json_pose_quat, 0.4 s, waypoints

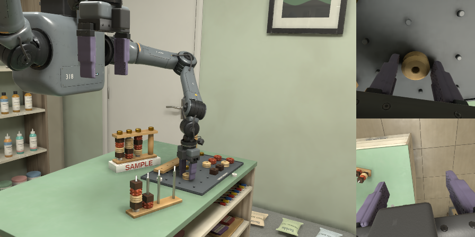R 511 -428 515, 0 0 -100, 0 -100 0, 94. L 378 314 29, 0 0 -100, 91 -42 0, 52. Base. Camera 926 -977 563, -41 89 -20, 90 43 4
{"right": {"position": [0.511, -0.428, 0.515], "rotation": [0.000, 1.000, 0.000, 0.000], "gripper": 0.094}, "left": {"position": [0.378, 0.314, 0.029], "rotation": [0.001, 0.842, 0.539, -0.001], "gripper": 0.052}, "base": [0.000, 0.000, 0.000]}

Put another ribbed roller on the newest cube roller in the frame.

{"left": {"rotation": [0.000, 0.840, 0.543, 0.001], "gripper": 0.000}, "base": [0.001, 0.000, 0.000]}
